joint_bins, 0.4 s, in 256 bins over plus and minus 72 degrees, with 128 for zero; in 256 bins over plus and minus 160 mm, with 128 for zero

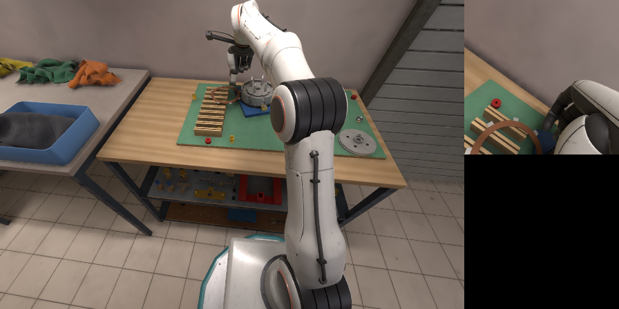R joints -16 33 60 -20 61 -1, 790 237 869, -6 10 -99, 100 7 -5, 30, tips 22 28 162, 24 97 157, 9 62 105, -14 57 94, -30 55 84. Torso joints 253. Base. Head 5 52. Camera 17 164 1313, 62 6 -78, 9 -100 0

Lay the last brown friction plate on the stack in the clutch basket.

123 133 121 103 134 157 28 130 138 124 128 126 128 128 128 128 128 128 128 128 128 128 128 128 128 128 128 128
